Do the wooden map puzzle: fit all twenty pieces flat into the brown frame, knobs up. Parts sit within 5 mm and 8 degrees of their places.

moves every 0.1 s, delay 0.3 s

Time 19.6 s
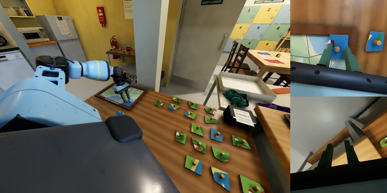C538 R611574191500600500443500582030e597544120 L469619386523595479432500427031e410540340 E556538

L490501472509535505500
L490503473510534503500
L490504475510532501500
L492505479508528501500
L495506485506523500500
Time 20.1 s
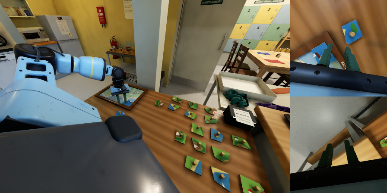C538 R611574191500600500443500582030e597543120 L464617371503599487402500479031e406528335 E556538

L497507491504516499500
L498506496503510499500
L499503499
hold
hold
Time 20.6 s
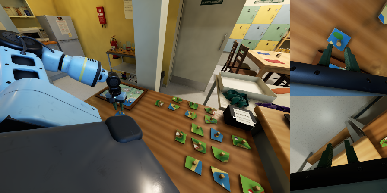C538 R611574191500600500443500582030e597543120 L460620362500600499403500522031e404522330 E556538

L500507500500500501500
L501514500
L500518500
L500517500500500500469
L500510500
